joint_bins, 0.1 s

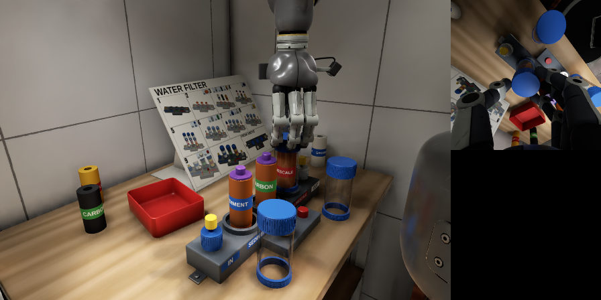R joints 45 46 58 111 -66 61 -141, 566 2 897, 0 0 -100, -96 29 0, 57, tips 0 -41 175, 30 25 178, 0 40 178, -30 20 178. Torso joints 752. Camera 41 310 1081, 90 -28 -34, -31 -95 -3

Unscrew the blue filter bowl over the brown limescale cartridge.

125 123 124 127 135 128 143 121 128 125 128 128 135 128 128 129 128 128 137 128 128
